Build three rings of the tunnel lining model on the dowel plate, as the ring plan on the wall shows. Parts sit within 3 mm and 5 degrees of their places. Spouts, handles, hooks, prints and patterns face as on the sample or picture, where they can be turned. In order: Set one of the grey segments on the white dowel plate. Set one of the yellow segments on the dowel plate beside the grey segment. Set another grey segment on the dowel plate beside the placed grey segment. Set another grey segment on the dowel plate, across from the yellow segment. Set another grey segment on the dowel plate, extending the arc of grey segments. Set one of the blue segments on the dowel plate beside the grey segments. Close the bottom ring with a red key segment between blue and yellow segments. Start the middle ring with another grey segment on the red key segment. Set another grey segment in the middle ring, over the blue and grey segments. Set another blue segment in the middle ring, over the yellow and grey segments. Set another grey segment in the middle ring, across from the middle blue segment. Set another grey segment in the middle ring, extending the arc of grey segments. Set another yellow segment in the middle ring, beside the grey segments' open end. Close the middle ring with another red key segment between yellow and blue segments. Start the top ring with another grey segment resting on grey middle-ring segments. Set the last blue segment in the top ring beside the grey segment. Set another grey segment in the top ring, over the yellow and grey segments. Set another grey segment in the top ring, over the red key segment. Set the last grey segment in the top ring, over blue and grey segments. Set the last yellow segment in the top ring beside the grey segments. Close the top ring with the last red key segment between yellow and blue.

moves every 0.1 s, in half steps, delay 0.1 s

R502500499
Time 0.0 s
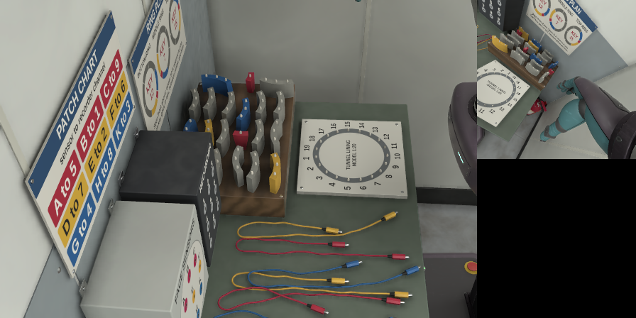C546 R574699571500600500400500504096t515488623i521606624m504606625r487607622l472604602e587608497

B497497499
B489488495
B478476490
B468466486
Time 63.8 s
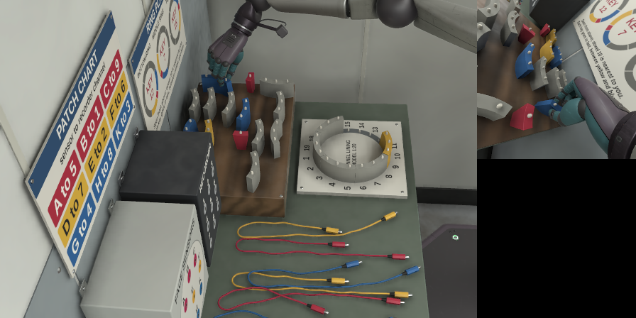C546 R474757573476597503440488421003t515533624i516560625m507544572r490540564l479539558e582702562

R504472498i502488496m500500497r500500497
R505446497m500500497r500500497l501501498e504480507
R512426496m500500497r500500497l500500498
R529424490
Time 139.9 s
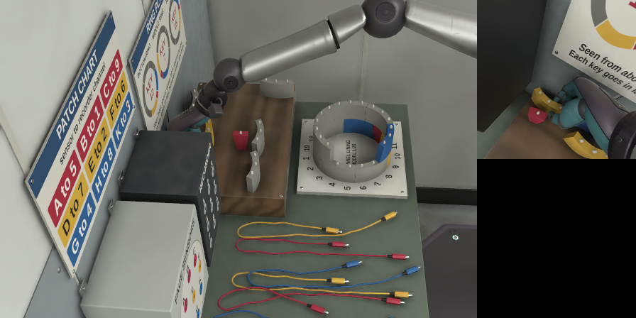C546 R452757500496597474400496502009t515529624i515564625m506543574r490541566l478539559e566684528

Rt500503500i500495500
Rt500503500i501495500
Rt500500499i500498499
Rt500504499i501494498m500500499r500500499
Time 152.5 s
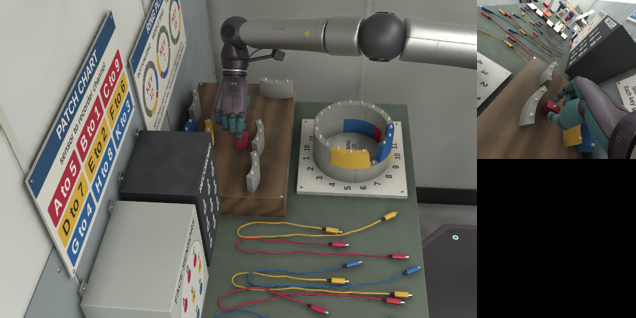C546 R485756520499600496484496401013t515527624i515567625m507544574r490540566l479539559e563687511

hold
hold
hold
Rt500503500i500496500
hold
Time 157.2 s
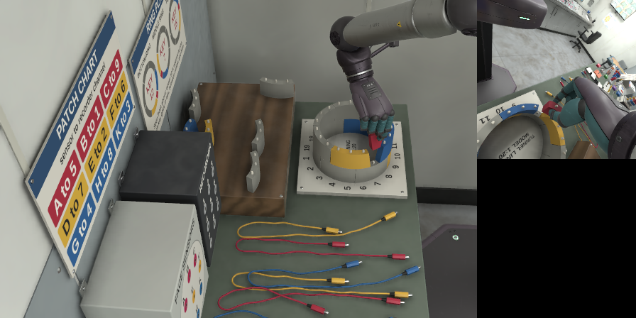C546 R563747502501600497542497409004t515533624i516558625m507545563r490543556l478542551e592646471

R503554501t502510497
R504556503
R503548501500500500500
R503538501
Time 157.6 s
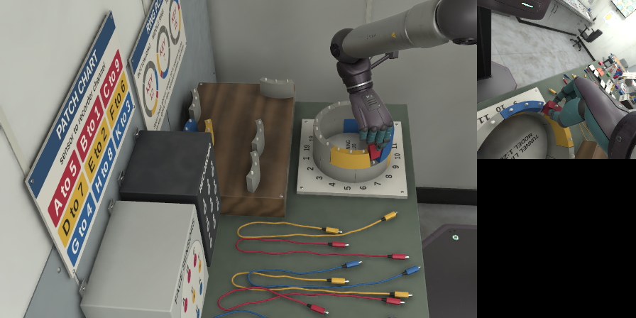C546 R563755502500600498541498409004t516533624i516558625m507545563r490543556l478542551e588650470

R501530502
R502526504
R502520504
R502514504
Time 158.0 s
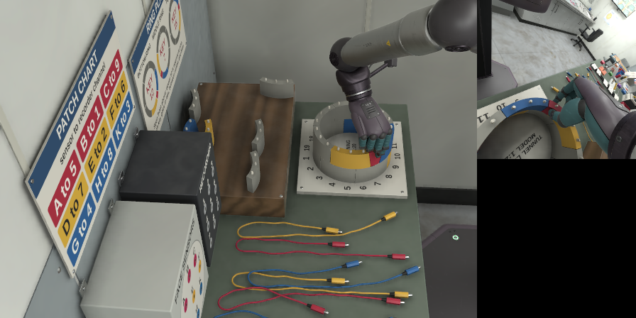C546 R563760502501600498541498409004t516533624i516558625m507545563r490543556l478542551e585653471

R501510502
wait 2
R501506502t500505499i500495498
R501504502t499500500i500499500
R501502502t500498500i500502500
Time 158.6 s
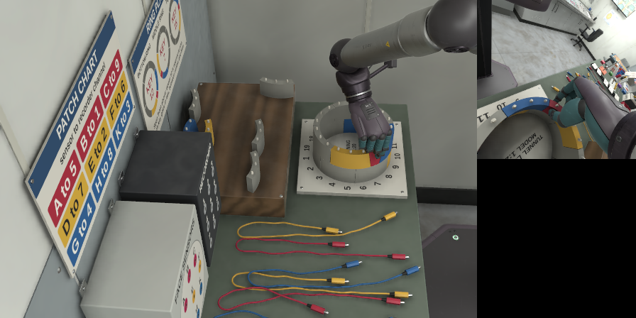C546 R563761502501600498541498409004t516533624i516559625m507545563r490543556l478542551e585654471

R503498501t500496500i500504500
R503488501t500495500i500504500
R504474503t500497500e511490495
R498452505500502500500i500504500m500500502r500499502l500499501
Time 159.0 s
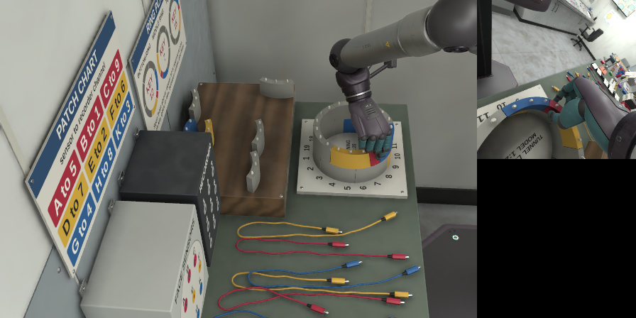C546 R563760502501600498541498409011t516528624i516563625m507545563r490543556l478542551e585654471

R490436516501504502500i499503500m500499506r500498506l501498505
R468438539500514504500t499499501r500498504l500498504
R447454567499524507500i499501500m499500506r501497504l501499506
R428472588499532507500m499500503r500499505
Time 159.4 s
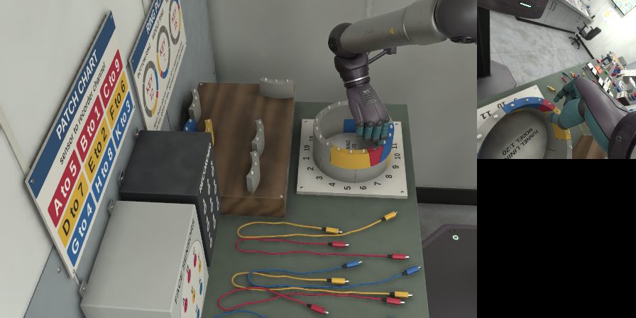C546 R560751505499600498537499407013t515527624i515567625m507544568r490541560l478540555e588650471

R420484599500534509500l501499504
R416488600500536509500m500500502r500501503l500500502
R416490600501536511500m500500502r500500502l500500501
R416490600503536510500m500500502r500500501
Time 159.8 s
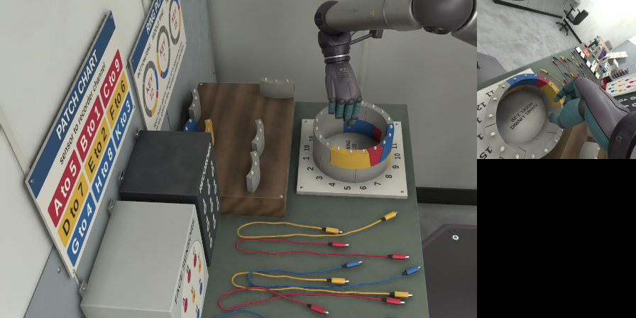C546 R546748521494600499519500402013t515527625i515567625m506544571r490540565l479539559e581652482

R416490600503536510500m500500502
R416492600503536510500m500500502
R414492600504538512500
R414492600505538511500m500500501
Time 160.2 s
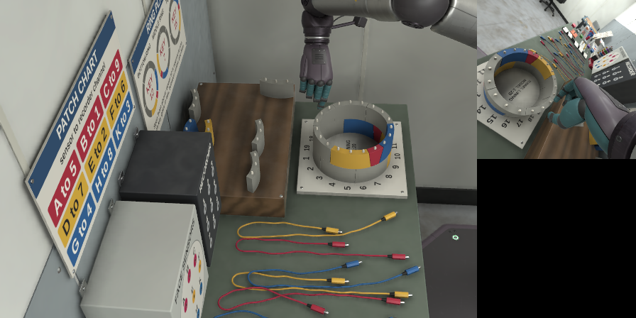C546 R532747537490599502498501400013t515527625i515567625m506544573r490540566l478539559e575657495

R415490599505536511500
R415490599505536511500
R416492596505536511500
R420496590504534509500
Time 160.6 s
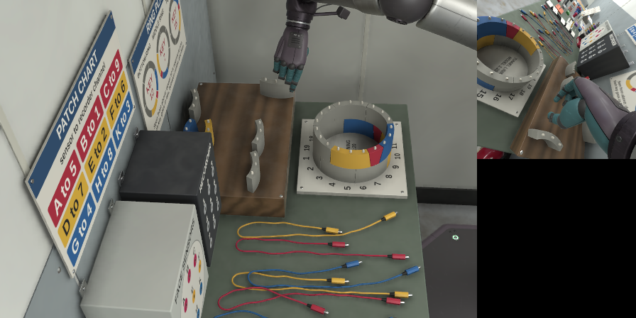C546 R517745554485599507477503403013t515527625i515567625m506544574r490540566l478539559e571662507

R429500581505530506500
R448512557505522506500
R470522533
R488524513502506504500
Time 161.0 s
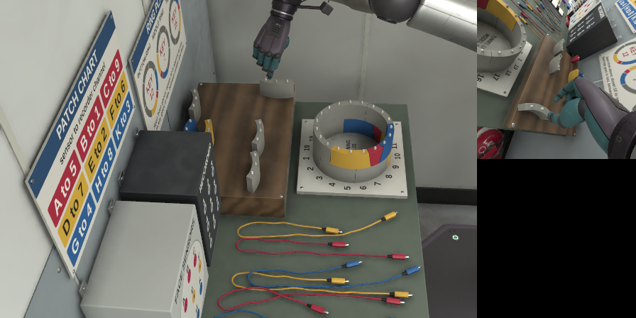C546 R506746567484598512462505408013t515527625i515567625m506544574r490540566l478539559e569668517

R497518504
hold
hold
hold
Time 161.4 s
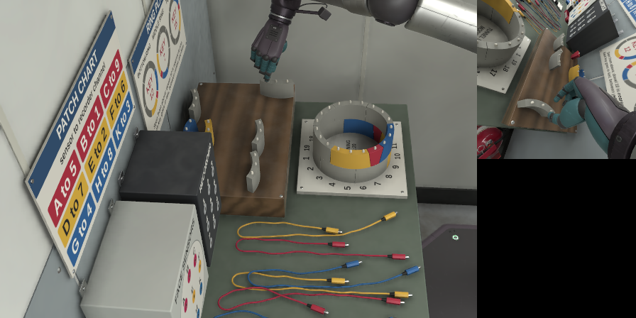C546 R505749568483598513460505408013t515527625i515567625m506544574r490540566l478539559e568671519

R502500499
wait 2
R503506501t500504499i500497499
R503514501t501509498i501493498m500500498r500501498l500500498
R503528501t500503499i500498499m500500501r500501500l501500500
R500538500t500504499i500496499m500500499r500500499l501500499
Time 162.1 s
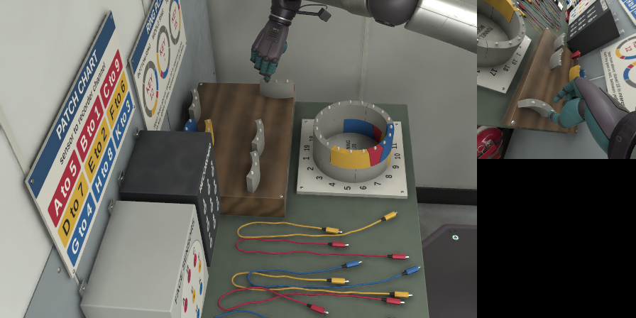C546 R505750568483598513460505408008t515530624i515564625m506544573r490540565l478539559e568671519

R500538500t500506499i501494499m500500497r500500497l500500497
R502530499501502502500t500508498i501492498r500500497l500500497
Rt500494502i499504502m500500502r500500502l500500502
Rt501492502i499506502m500500502r500500502l500500502
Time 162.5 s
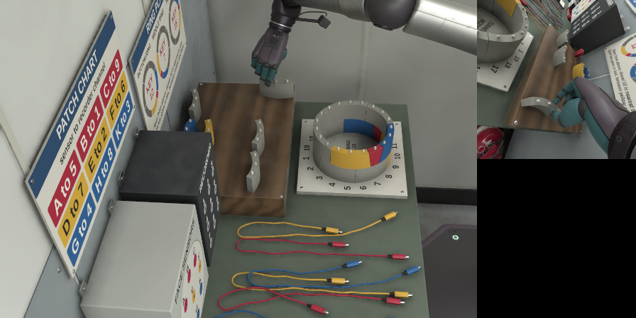C546 R505755568483598513460505408002t515535623i516560624m506544571r490540563l479539556e567674519

R499514498t501492502i499506502m500500502r500500502
Rt501497500i500502500m500500502r500500501l500500501e496510497
Rt500501500i500499500
Rr500500501
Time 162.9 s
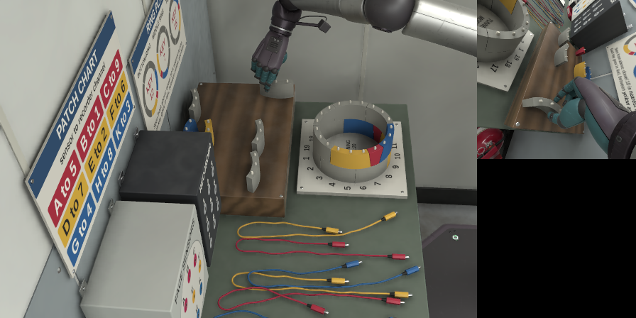C546 R505758568483598513460505409013t515527625i515566626m507543573r490540565l478539559e567675519

Ri500499500
hold
Rt500506500i501494500
hold
Rt500506500i501494500
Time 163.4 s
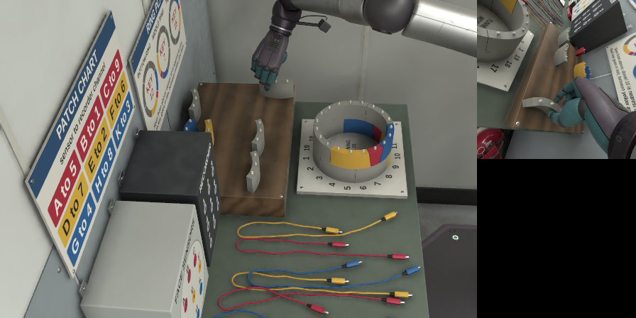C546 R505757568483598513460505409009t515530625i515564626m507543574r490540566l478539559e567675518

Rt500502499i500497499
Rt500506498i500493498m500500499r500500499
Rt501510496i501490496m500500497r500500497l501500497
Rt501513496i502488496
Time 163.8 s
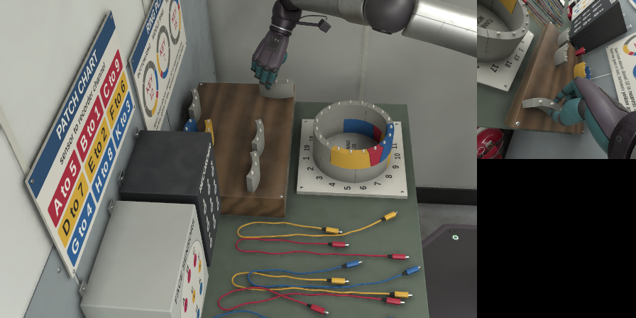C546 R505757568483598513460505409004t515532625i516560626m507543574r490540566l478539559e567675518

Rm500500497r500500497
R503492501m500500497r500500497l501500498
R504482500m500500497l501500498
R508474494500506500500m500500497r500500497l500500498
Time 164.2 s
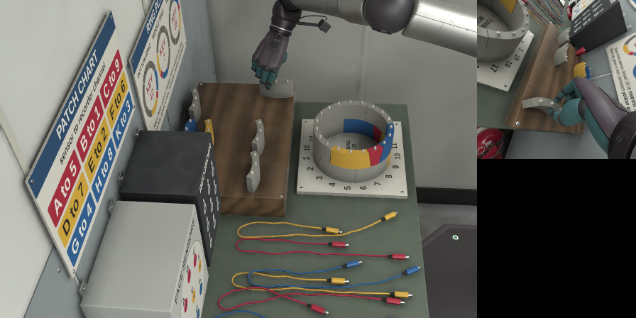C546 R505757568483598513460505409003t515533624i516560625m507544571r490540562l479539556e567675518

R512470480499516498500m500500497r500500497l500500498
R520470468499528498500
R527474455499536498500m500500497r500501498l500501498
R531476451499542498500
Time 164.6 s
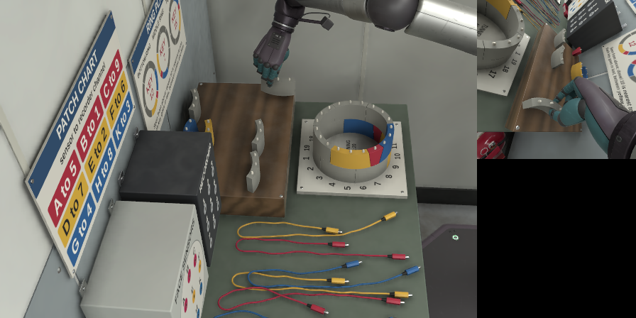C546 R506753565484598514453505412003t515533624i516560625m507544567r490540559l479539554e568671514

R534476447499546498500m500500497r499501498
R534478447499548498500
R534478447499548498500m500501498r500501499l500501499
R534478447499548498500
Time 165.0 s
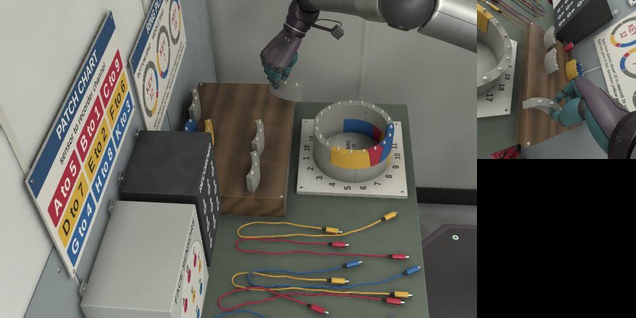C546 R511750557489598517433505426003t515533624i516560625m507544564r490541557l479540552e571662501

R534478447499548498500
R536478446499548498500r499501499
R536478446497546499500
R537478448497546499500
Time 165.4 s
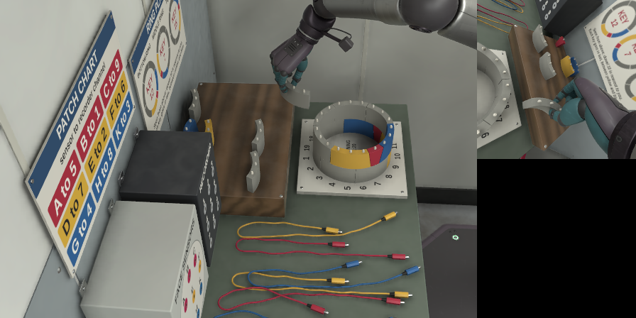C546 R517746548494598519415505447004t515533624i516560625m507545563r490542556l478541551e578654487

R535478449497546499500
R535478449497548499500e553478419
R533478450497548499500
R533478450497548499500
